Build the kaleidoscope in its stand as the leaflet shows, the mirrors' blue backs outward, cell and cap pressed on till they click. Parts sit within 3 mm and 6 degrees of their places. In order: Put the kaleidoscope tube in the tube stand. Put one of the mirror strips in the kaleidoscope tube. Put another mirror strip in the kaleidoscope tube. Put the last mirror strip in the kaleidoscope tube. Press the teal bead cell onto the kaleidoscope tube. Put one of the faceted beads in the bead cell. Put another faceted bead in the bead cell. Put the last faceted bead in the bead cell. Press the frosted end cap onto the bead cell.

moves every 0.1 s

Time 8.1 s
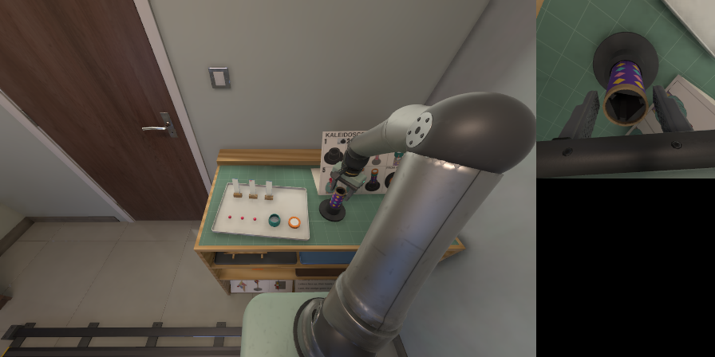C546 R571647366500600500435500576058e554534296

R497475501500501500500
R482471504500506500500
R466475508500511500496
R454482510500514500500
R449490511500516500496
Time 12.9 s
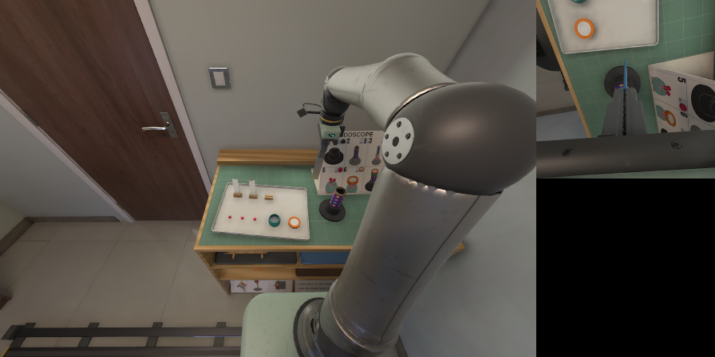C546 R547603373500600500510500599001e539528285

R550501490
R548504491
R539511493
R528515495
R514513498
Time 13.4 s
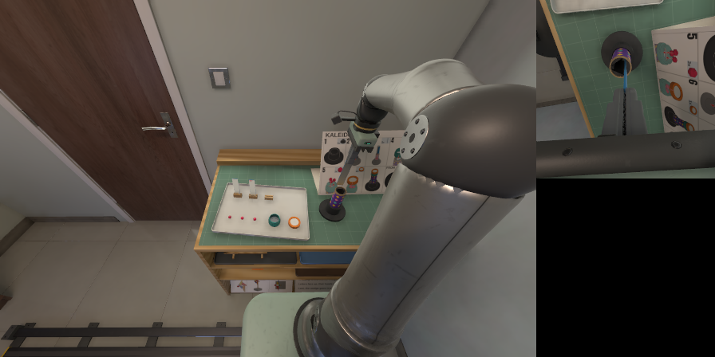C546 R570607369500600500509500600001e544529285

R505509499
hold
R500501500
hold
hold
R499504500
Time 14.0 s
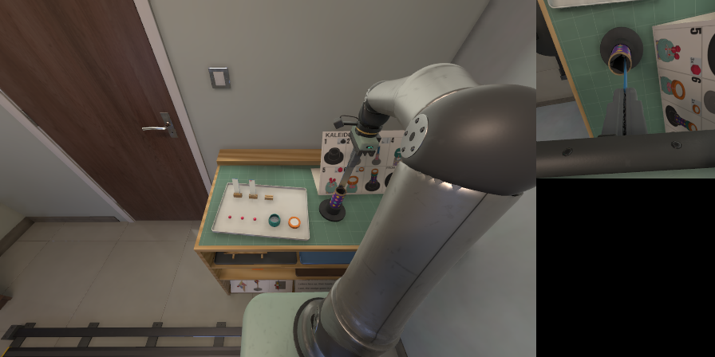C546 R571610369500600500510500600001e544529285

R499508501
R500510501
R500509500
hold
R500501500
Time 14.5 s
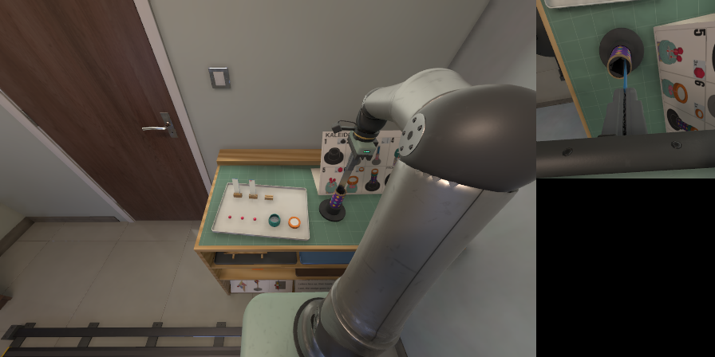C546 R571614369500600500510500600001e544529287

hold
hold
R500509500
R500519500
R500526500e506503507
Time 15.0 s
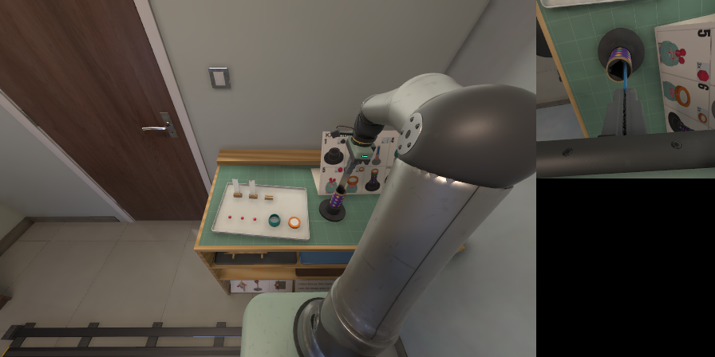C546 R571618369500600500510500600001e545530288

R500530500
R501533500
R500533500
R500530500
R500525500
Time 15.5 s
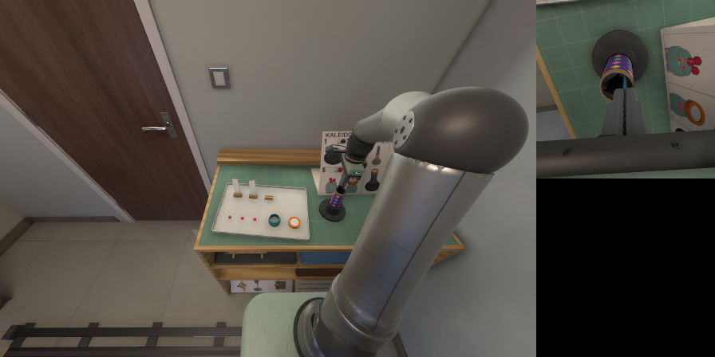C546 R571635369500600500510500600001e548532294

R500518500
R500511500500500500513
R500505500
hold
hold
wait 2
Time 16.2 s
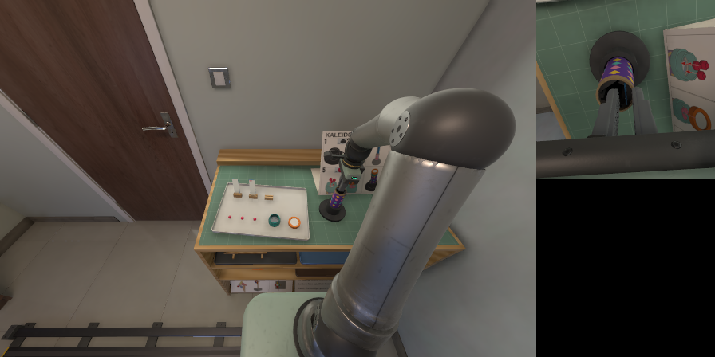C546 R571641369500600500510500600014e549533296

R492491501
R483484503
R467484505
R454488508500500500510
R447492509
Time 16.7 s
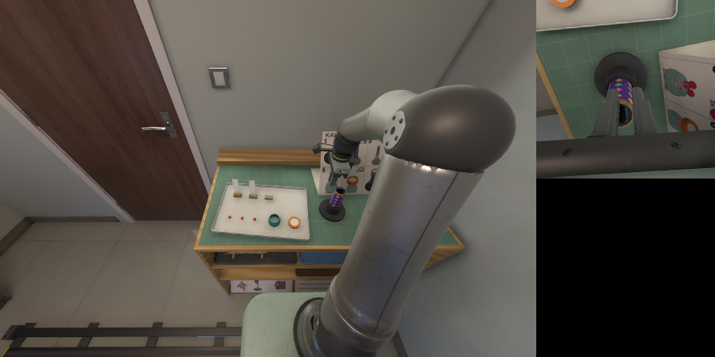C546 R558635371500600500510500600023e544532294

R446495509
R446498509
R445499509
R446499509
R446500509
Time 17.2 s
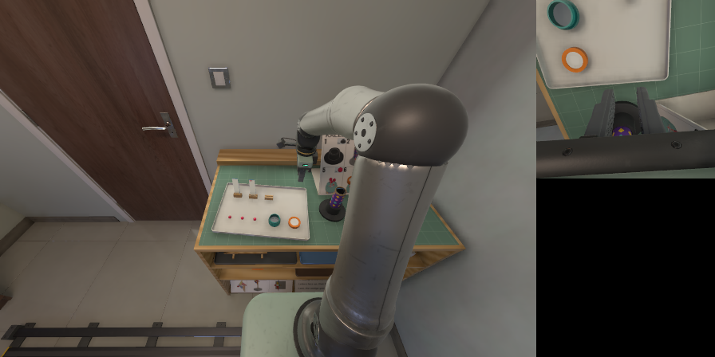C546 R528633376500600500510500600024e536532297

R446500509e488506513
R446501509e488508515
R446502509
R445503509
R447505509
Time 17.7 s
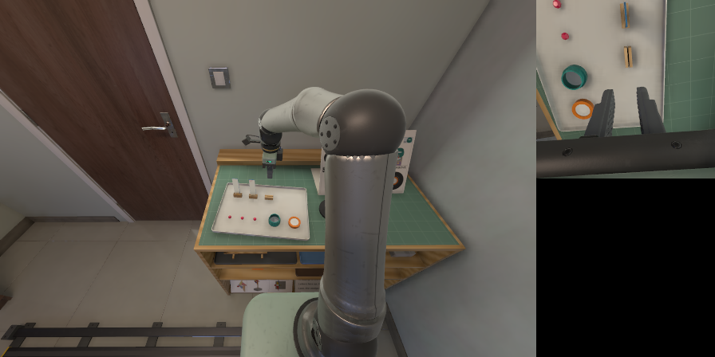C546 R497634381500600499510501600024e527537305

R450508509
R462512507
R477514503
R491509501
hold
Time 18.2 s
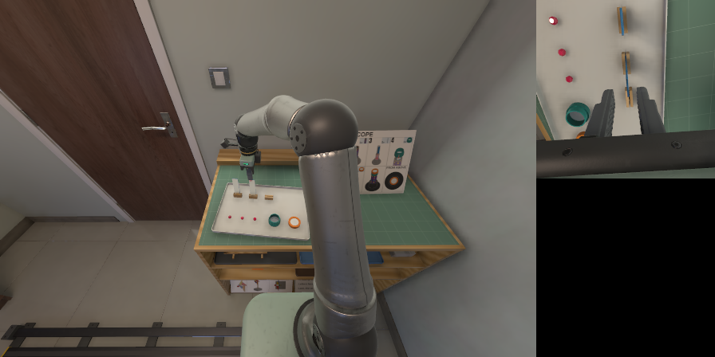C546 R480639384500600499510501600024e519543312

hold
R500499500
hold
hold
R500509500500501500500
R501517500
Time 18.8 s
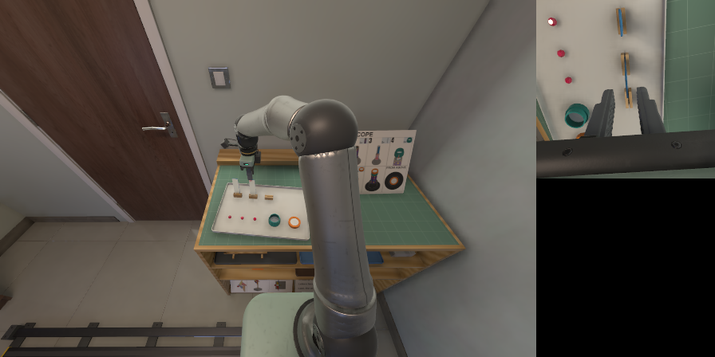C546 R480640384500600500510500599024e519543313

R501518500
R501513499
R500507500
hold
hold
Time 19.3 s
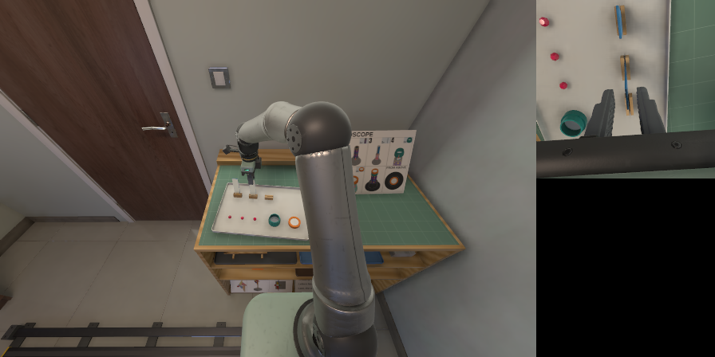C546 R480646384500600500511500599024e518544315

R500500500500500500476
hold
hold
hold
hold
hold
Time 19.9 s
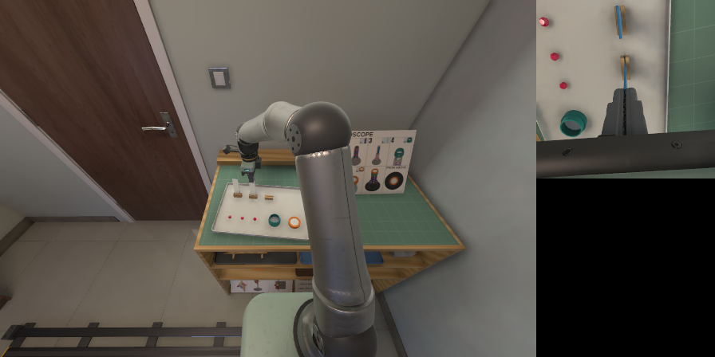C546 R480646384500600500511500599001e518544315

R500488500
R500475500
R501463499
R504455499500498500500
R509450498500493500500
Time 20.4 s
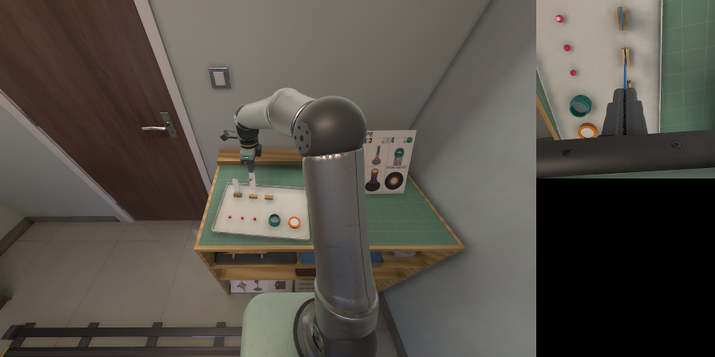C546 R482628384500600500508500600001e520540309

R515450497500490500500
R521456496500486500500
R525463495500483500500
R527472494499481500500
R528480494499481500500
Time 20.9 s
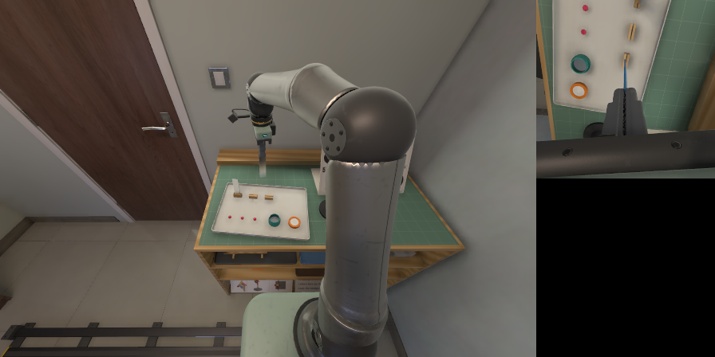C546 R493609382500600500481500598001e527534299

R528487494500481500500
R527491494500481500500
R527493494500481499500
R527496494500481499500
R527497494500481500500
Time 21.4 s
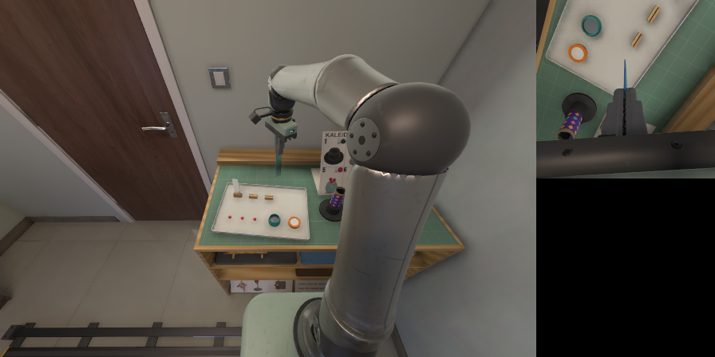C546 R509603378500600500444500583001e532531292

R528499494499482500500
R528500494500482500500
R527500494500481500500
R527499494500481500500
R528500494500481500500
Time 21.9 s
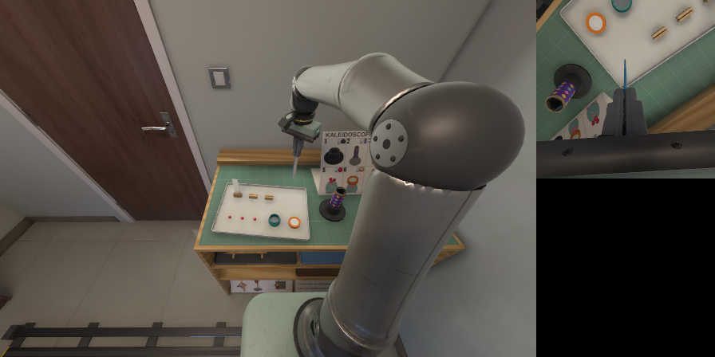C546 R525603374499600500418500558001e536529286

R528500494500481499500
R527500494500481499500
R527500494499481500500
R528500494499482500500
R527500494500482500500
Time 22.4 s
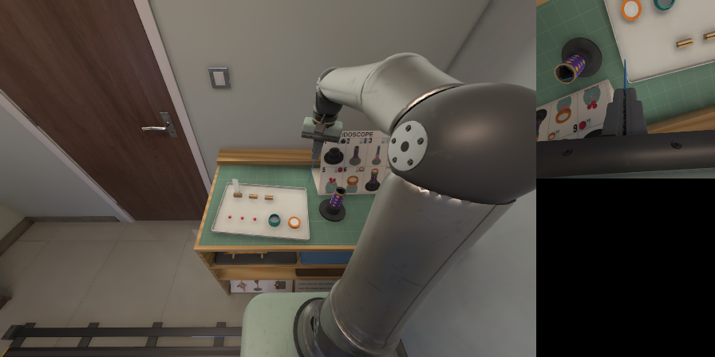C546 R540603371500600499403500525001e539528283

R527500494500481500500
R528500494500481500500
R528500494500481500500
R527500494500481500500
R527501494500481499500
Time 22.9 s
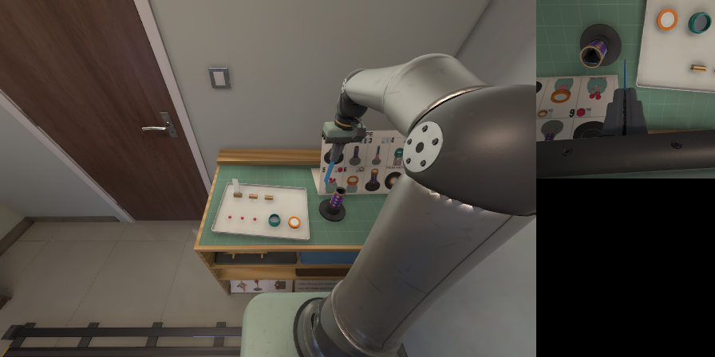C546 R555603368500600500401500488001e541527280

R527502494500481499500
R526504494500482500500
R524510495500484500500
R519514496500487500500
R511513498500493500500
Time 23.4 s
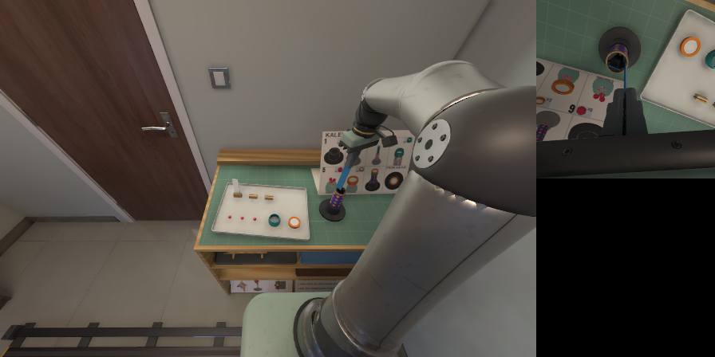C546 R568608365500600500408500460001e544527280

R504510499
R500505500
hold
R500500500500499500500
hold
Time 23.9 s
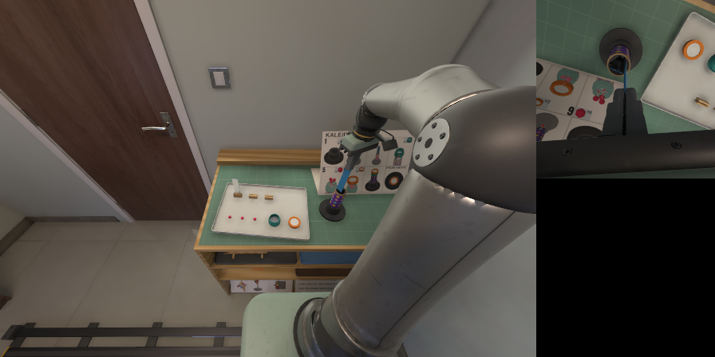C546 R568610365500600500409500459001e544528281

hold
R500504501
R501508501e505501501
R501509500
R501508499
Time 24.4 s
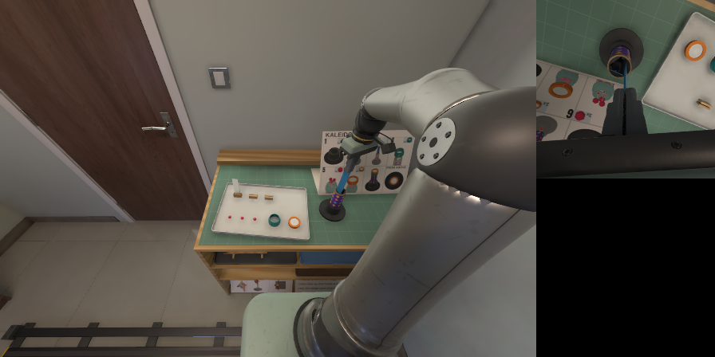C546 R568613365500600500409500459001e546528281

R499505500
hold
hold
R500509500
R500519500
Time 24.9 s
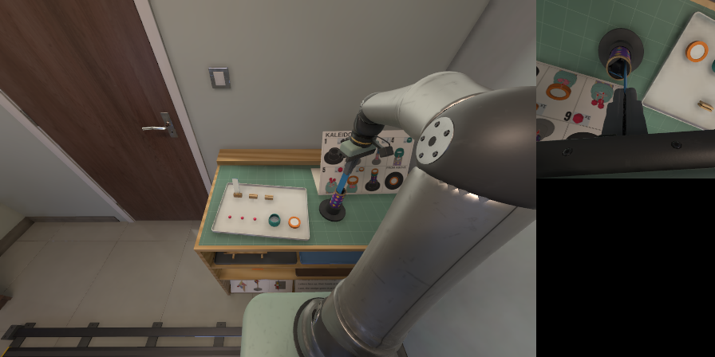C546 R568617365500600500409500459001e546528282

R500527500
R500530500
R500532500
R500532500
R500529500
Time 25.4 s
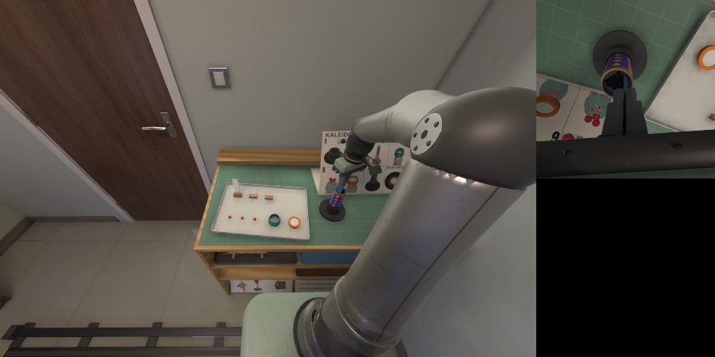C546 R568632365500600500409500459001e549530288

R500525500
R500518500
R500511500500500500513
R500505500
hold
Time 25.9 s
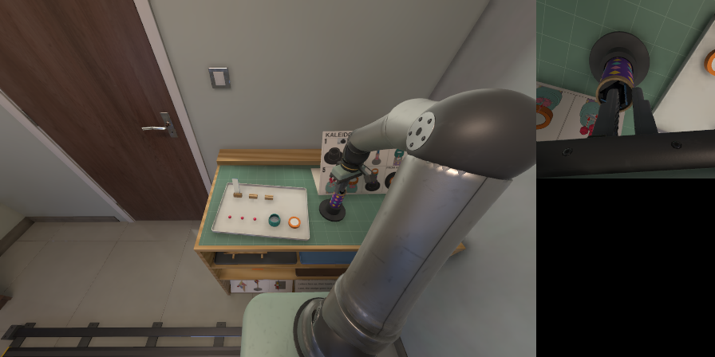C546 R568641365500600499409500459014e551532292

hold
hold
hold
R494492501500498500500
R485485503500496500500
R470485506500492500500
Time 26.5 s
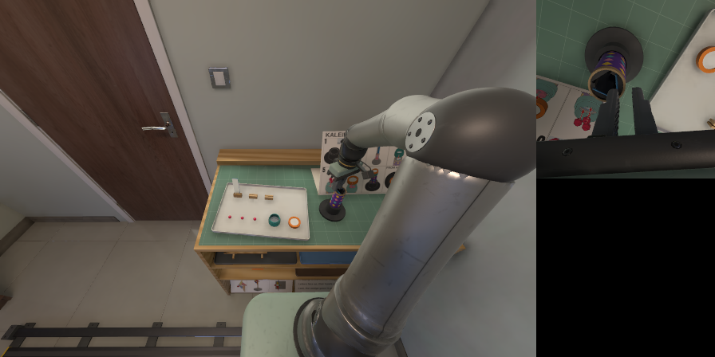C546 R563637366500600500411500455014e549531291

R458489509500488500510
R451492510500486500500
R450495509500486500500
R450497510500486500500
R449498510500486500500
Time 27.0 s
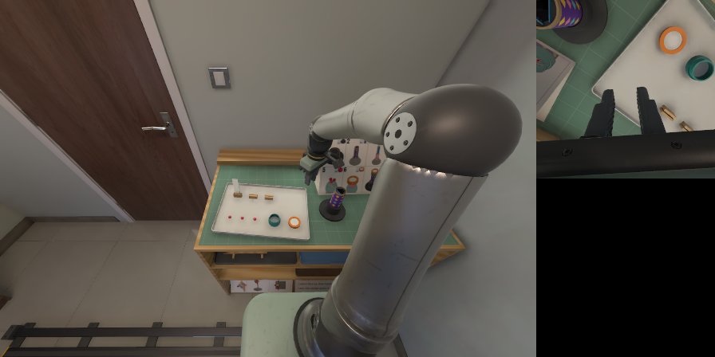C546 R536633371500600500426500433024e543531292

R449499510500486500500
R450499510500486501500
R450499510500485501500
R450500510500485500500
R449501509500486500500
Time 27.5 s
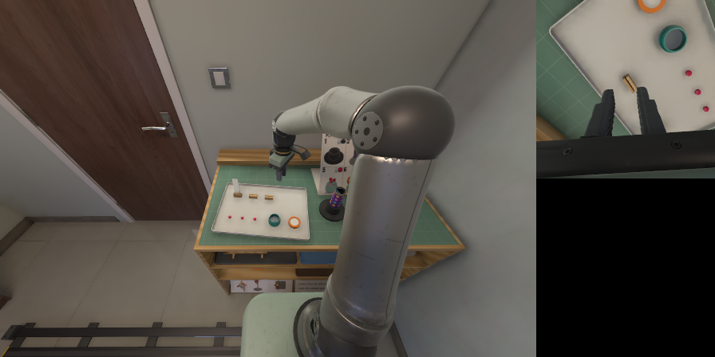C546 R508633377501600499447500415024e538534300

R449501510501486501500
R449501510501486501500
R450501510500486500500
R450502510500486500500
R450504510500486500500e483518525
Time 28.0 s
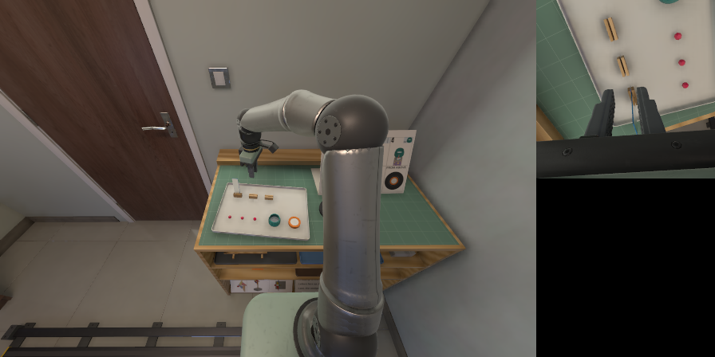C546 R480634382500600500472500404024e529541312

R450506510500486500500
R454508510500487500500
R466511506501490501500
R480512503501494501500
R492508502
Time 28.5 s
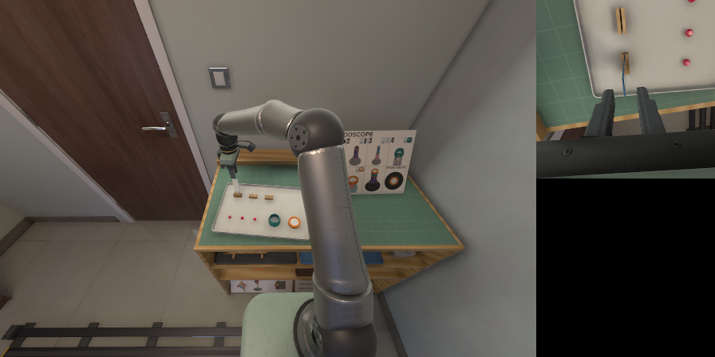C546 R462639386500600500490500400024e520551322

R497503501
R500500500500500500500
hold
R500502500
R501509500
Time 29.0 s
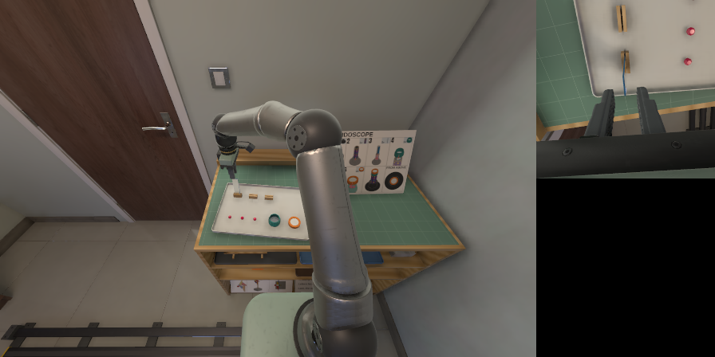C546 R462640386500600500490500400024e519551323

R501516500
R501516500
R500512499
R500507499
hold
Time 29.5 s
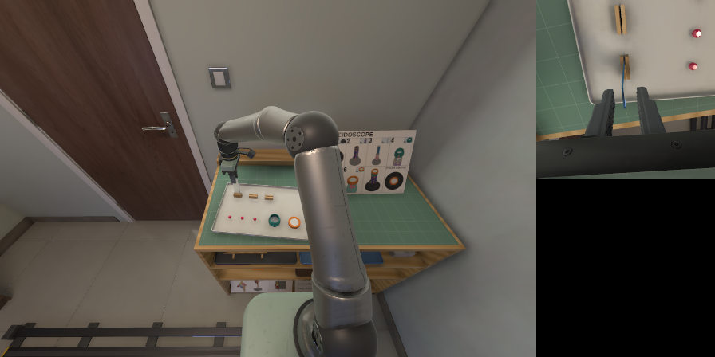C546 R462646386500600500490500400024e519553325

hold
R500500500500500500476
hold
hold
hold
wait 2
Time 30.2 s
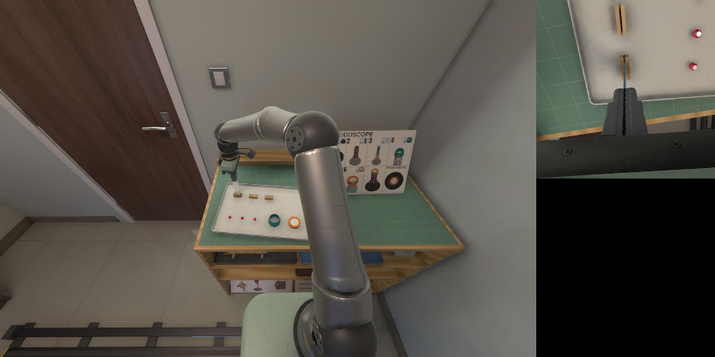C546 R462646386500600500490500400001e519553325

R500489500
R500475500
R503463500500501500500
R506456499500503500500
R513452498500507500500
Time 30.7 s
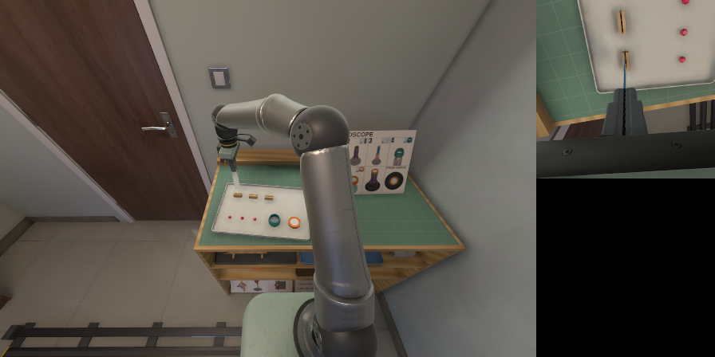C546 R463632386500600500488500401001e520548320

R520452496500511500500
R528458495500515500500
R532466494499517500500
R534474493499518500500
R535481493500519500500
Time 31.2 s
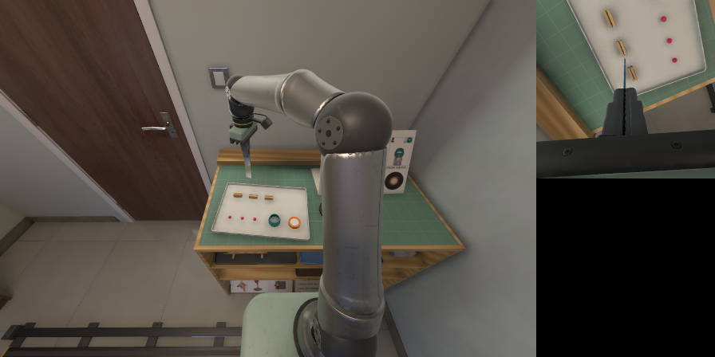C546 R480609382500600500458500409001e527538308

R535485493500519499500
R534488494499519500500
R534492494499519500500
R535494493500519499500
R535495493500519500500
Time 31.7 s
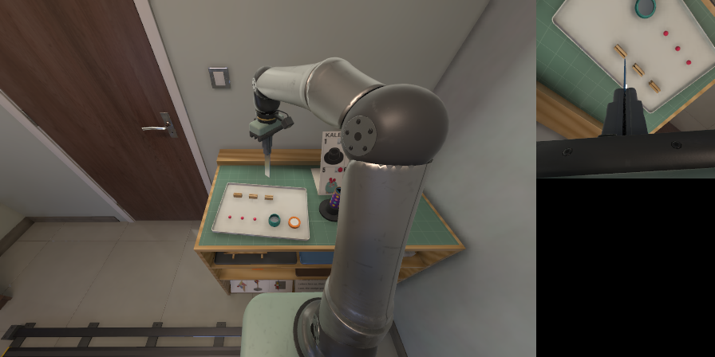C546 R499604379500600500428500431001e533532297

R534496493500518500500
R535498494500518500500
R534499494500519500500
R534499493499519500500
R535500493499519499500
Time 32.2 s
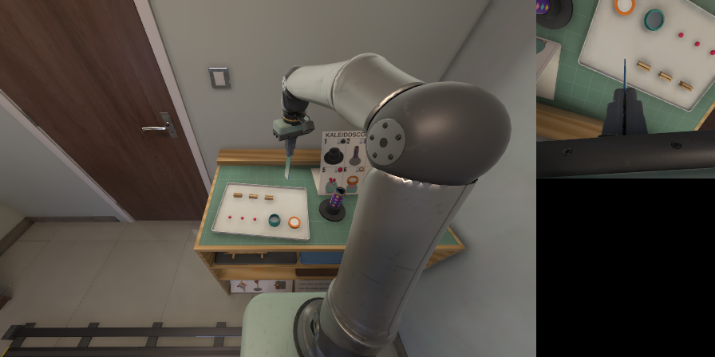C546 R518603375500600500408499461001e536529288

R535500494500519499500
R534500494500518500500
R534500493500518500500
R534500493500519499500
R535500493500519499500
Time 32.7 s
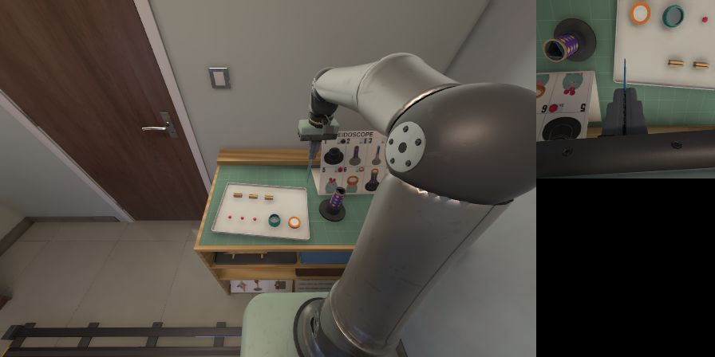C546 R538603371500600500400500496001e538528283

R535500494500518500500
R534499493500518500500
R534500493500519500500
R535501493500519500500
R535501494500519500500
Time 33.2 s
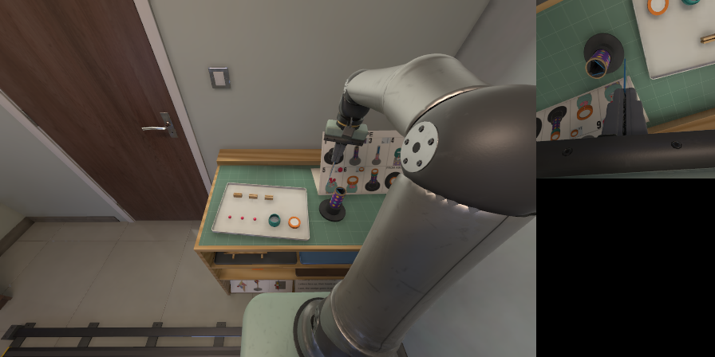C546 R557603367500600500405500532001e540527280

R534502494500519500500
R533505494500518499500
R530510494499516499500
R524513495500513500500
R514513497500507500500
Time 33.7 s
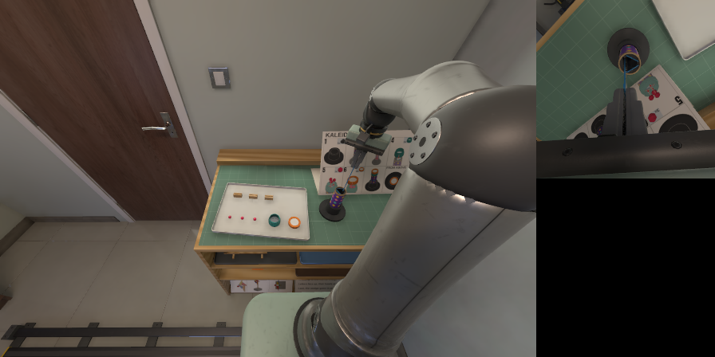C546 R573608364500600500419500558001e543528281

R504509499
R500505500
R500502500500500500500
R500500500
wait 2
R500504501
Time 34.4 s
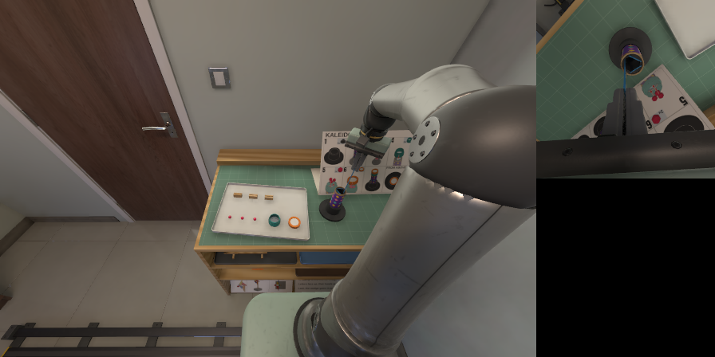C546 R573610364500600500419500559001e544528282

R500508502
R500509501
R500508500
R500505500
hold
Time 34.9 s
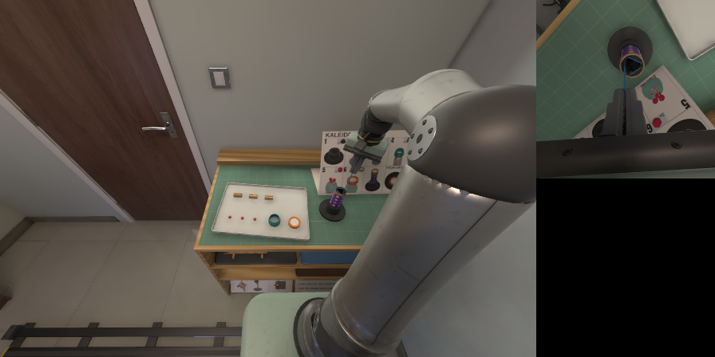C546 R573614365500600500419500559001e544528283

hold
R500508500
R500518500
R500527500
R500531500
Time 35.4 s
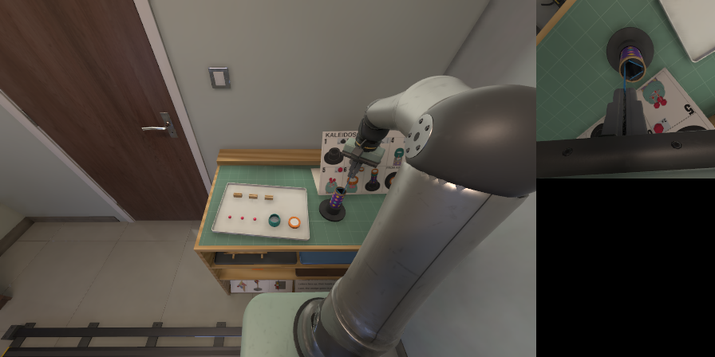C546 R573621365500600500419500559001e545529286

R500533500
R500532500e508505510
R500529499
R500525500
R499518500
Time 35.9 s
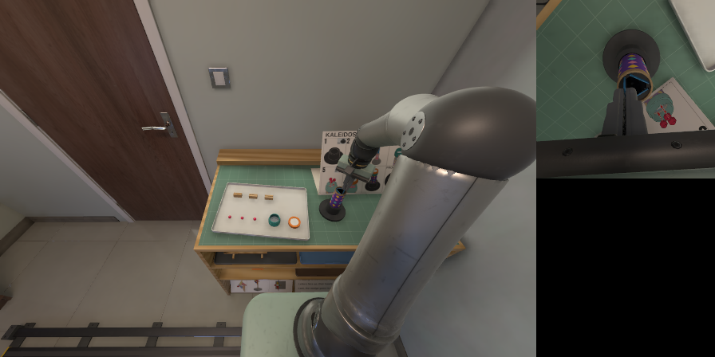C546 R573638365500600499419500559001e549531292

R500511500500500500513
R500505499
R500502500
hold
hold
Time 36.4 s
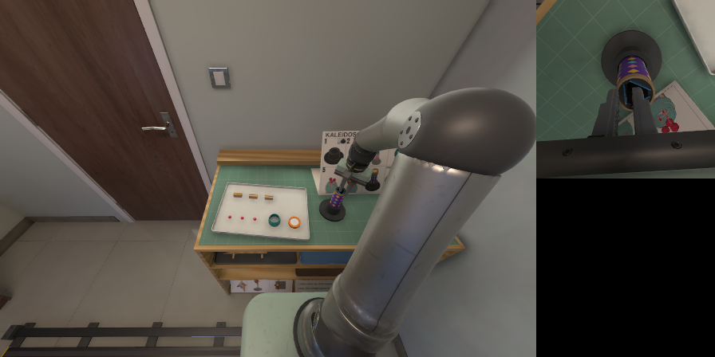C546 R573641364500600499419500559014e549532293

hold
R495491499
R488484498500500500540
R473484495501500500540
R460489492500500500540
